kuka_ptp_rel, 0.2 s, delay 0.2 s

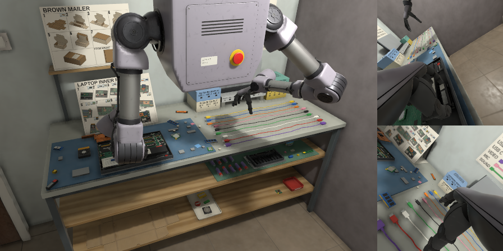R joints -37 43 125 26 -44 13, 320 -370 173, 0 0 -100, 97 25 0, 96, tips 15 -12 123, 26 105 124, 5 106 125, -16 106 122, -40 102 103. L joints -17 10 105 46 -84 -83, 269 214 45, -3 -1 -100, -12 99 -1, 34, tips 15 -12 124, 23 -78 125, 5 -44 65, -12 -42 58, -28 -40 52. Torso joints 628. Base. Camera -738 353 814, 80 -31 -52, -36 -93 0

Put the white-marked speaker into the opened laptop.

R: PTP_REL {A1 -0.04, A2 0.06, A3 0.00, A4 -0.01, A5 0.04, A6 0.05}
L: PTP_REL {A1 0.17, A2 -0.20, A3 -0.76, A4 -0.12, A5 0.36, A6 -0.48}
L: GRIP(18.9)
